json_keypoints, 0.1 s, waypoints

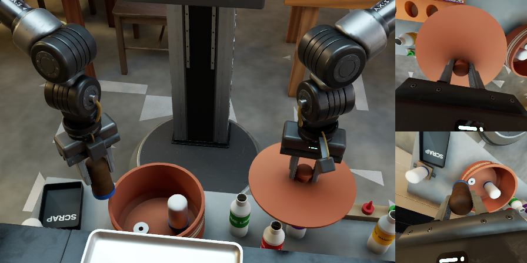R 572 -144 222, 6 6 -100, -69 72 0, 43. L 544 272 240, 0 0 -100, -11 -99 0, 33. Base. Camera 1115 124 963, -67 -8 -74, -11 99 0
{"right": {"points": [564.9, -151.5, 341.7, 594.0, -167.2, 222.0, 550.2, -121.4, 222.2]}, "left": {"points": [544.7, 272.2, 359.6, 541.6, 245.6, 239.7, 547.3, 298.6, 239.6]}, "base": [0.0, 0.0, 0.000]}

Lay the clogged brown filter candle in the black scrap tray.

{"right": {"points": [561.4, -176.7, 341.3, 588.0, -189.7, 222.0, 555.3, -147.4, 222.1]}, "left": {"points": [544.2, 272.3, 362.0, 543.1, 262.2, 242.0, 545.3, 282.1, 242.0]}, "base": [0.0, 0.0, 0.001]}
